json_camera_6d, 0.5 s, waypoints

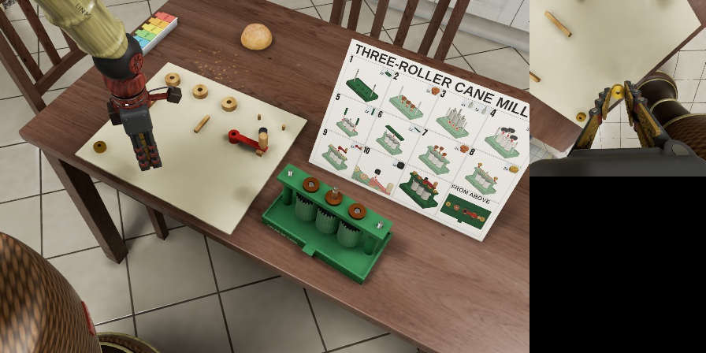R -253 -47 1010, -2 57 82, 30 79 -54, 27. Camera 898, 1 -57 -82
{"arm": {"position": [-0.253, -0.047, 1.010], "rotation": [0.953, -0.237, 0.187, 0.301, 0.789, -0.536], "gripper": 0.027}}

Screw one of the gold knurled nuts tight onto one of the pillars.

{"arm": {"position": [-0.062, -0.051, 0.926], "rotation": [0.954, -0.238, 0.185, 0.300, 0.785, -0.542], "gripper": 0.018}}
